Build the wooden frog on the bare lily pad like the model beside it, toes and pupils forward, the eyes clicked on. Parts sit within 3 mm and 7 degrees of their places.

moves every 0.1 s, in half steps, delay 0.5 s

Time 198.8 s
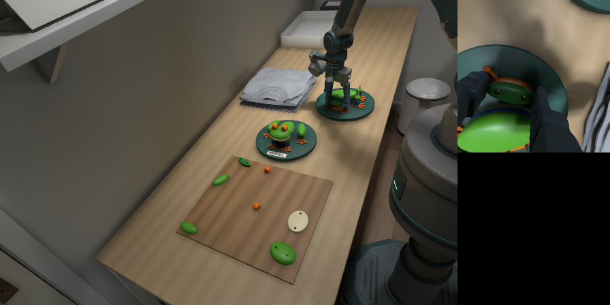C541 R571673503494600505427492568058e594527456

hold
hold
R502498498
hold
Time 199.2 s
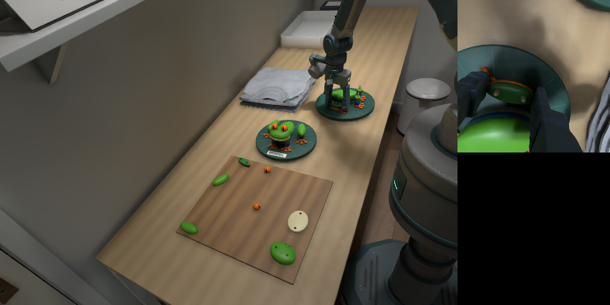C541 R571676503494600505427492568058e593529457

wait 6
R502498498500500500510
R502498498500500500505
hold
hold
hold
hold
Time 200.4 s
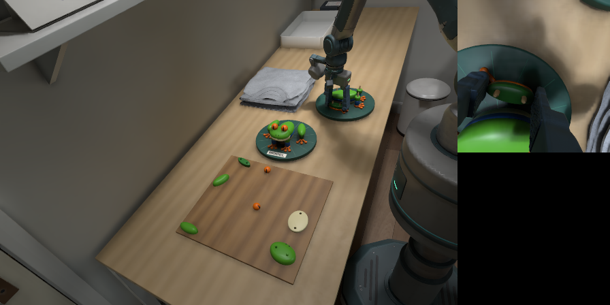C541 R571676503494600505427492568058e593529457

R500496498
R498492498
R498476498
R500456498
R498430496
R490412492
R463416478
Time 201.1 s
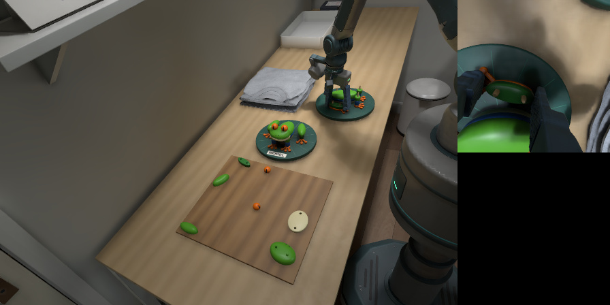C541 R571677503494600505427492568064e593529457

R436432461500502500500
R417454448
R411466444500504500500
R411474444
